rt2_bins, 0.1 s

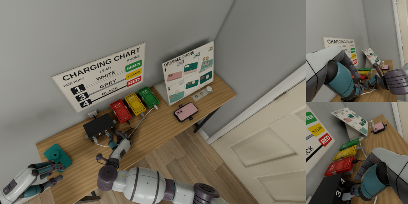R 794 -42 44, 86 -4 -50, -9 -99 -8, 4, tips 21 41 153, 24 75 155, 9 55 93. L 709 224 215, -8 -70 -71, -51 64 -58, 8, tips 22 -37 153, 24 -78 155, 9 -54 93. Base. Camera 476 12 926, 38 -35 -86, -56 -83 9

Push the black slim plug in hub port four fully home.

0 128 128 128 128 128 128 244 128 128 128 128 128 128 128 128 128 128 128 128 128 128 128 237 128 128 128 128 128 128 128 128 128 128 128 128
